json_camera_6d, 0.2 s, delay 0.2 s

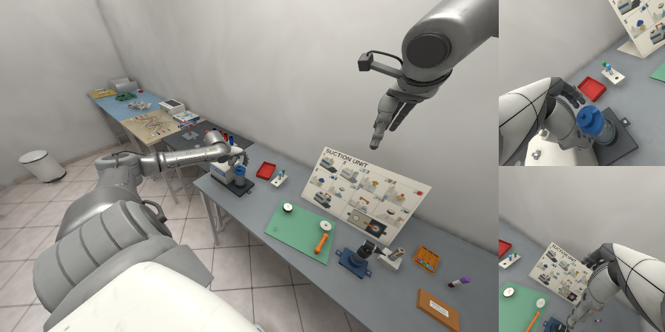R 325 -84 424, 0 76 65, 65 -49 58, 104, tips 9 -10 133, 25 112 135, 7 113 135, -11 113 131. L -54 6 894, 4 76 65, -69 49 -54, 65, tips 12 -10 134, 26 -91 135, 7 -91 135, -11 -45 69. Base. Camera 742, 0 -76 -65
{"right": {"position": [0.325, -0.084, 0.424], "rotation": [-0.761, -0.420, 0.495, 0.649, -0.494, 0.579], "gripper": 0.104, "thumb": [0.009, -0.010, 0.133], "index": [0.025, 0.112, 0.135], "middle": [0.007, 0.113, 0.135], "ring": [-0.011, 0.113, 0.131]}, "left": {"position": [-0.054, 0.006, 0.894], "rotation": [0.723, 0.426, -0.544, -0.690, 0.487, -0.535], "gripper": 0.065, "thumb": [0.012, -0.010, 0.134], "index": [0.026, -0.091, 0.135], "middle": [0.007, -0.091, 0.135], "ring": [-0.011, -0.045, 0.069]}, "base": [0.000, 0.000, 0.000]}

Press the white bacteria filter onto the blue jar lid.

{"right": {"position": [0.325, -0.084, 0.424], "rotation": [-0.761, -0.419, 0.495, 0.649, -0.493, 0.579], "gripper": 0.104, "thumb": [0.009, -0.010, 0.133], "index": [0.025, 0.112, 0.135], "middle": [0.007, 0.113, 0.135], "ring": [-0.011, 0.113, 0.131]}, "left": {"position": [-0.054, 0.002, 0.891], "rotation": [0.723, 0.426, -0.544, -0.690, 0.487, -0.535], "gripper": 0.066, "thumb": [0.012, -0.010, 0.133], "index": [0.026, -0.092, 0.135], "middle": [0.007, -0.092, 0.135], "ring": [-0.011, -0.043, 0.071]}, "base": [0.000, 0.000, 0.000]}
